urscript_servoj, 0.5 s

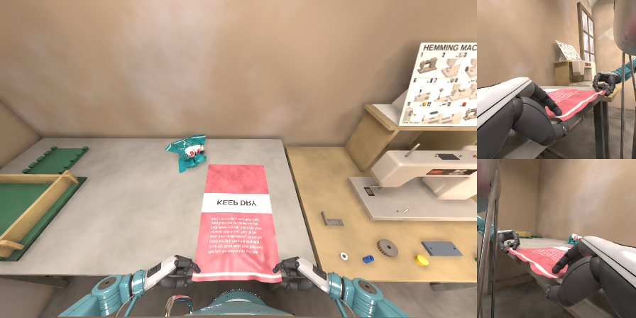R joints -22 39 -23 95 137 -44 -90, 216 -133 -18, -8 79 -61, 76 45 48, 12, tips 15 30 123, 16 70 125, 6 44 72. L joints -20 41 -24 93 139 -46 -90, 219 144 -17, -10 -79 -61, -74 46 -48, 4, tips 16 -36 122, 17 -66 125, 6 -43 71. Torso joints 351. Base. Head 0 46. Camera 134 0 610, 70 0 -72, 0 -100 0
servoj([-0.3766, 0.6794, -0.4045, 1.6503, 2.3923, -0.7647, -1.5662]) # right
rq_move(224) # right
set_thumb([0.015, 0.030, 0.123]) # right
set_index([0.016, 0.070, 0.125]) # right
set_middle([0.006, 0.044, 0.072]) # right
servoj([-0.3515, 0.7104, -0.4147, 1.6225, 2.4297, -0.8052, -1.5794]) # left
rq_move(245) # left
set_thumb([0.016, -0.036, 0.122]) # left
set_index([0.017, -0.066, 0.125]) # left
set_middle([0.006, -0.043, 0.071]) # left
set_torso([0.351])
set_base([0.000, 0.000, 0.0000])
set_head([0.0019, 0.8007])

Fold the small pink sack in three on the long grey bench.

servoj([-0.3722, 0.5862, -0.3592, 1.5182, 2.4597, -0.9488, -1.7777]) # right
rq_move(225) # right
set_thumb([0.015, 0.033, 0.124]) # right
set_index([0.015, 0.075, 0.125]) # right
set_middle([0.006, 0.044, 0.074]) # right
servoj([-0.3534, 0.6081, -0.3548, 1.4947, 2.4701, -0.9876, -1.7709]) # left
rq_move(253) # left
set_thumb([0.015, -0.035, 0.123]) # left
set_index([0.016, -0.060, 0.124]) # left
set_middle([0.007, -0.043, 0.066]) # left
set_base([0.000, 0.000, 0.0003])
set_head([0.0046, 0.8000])
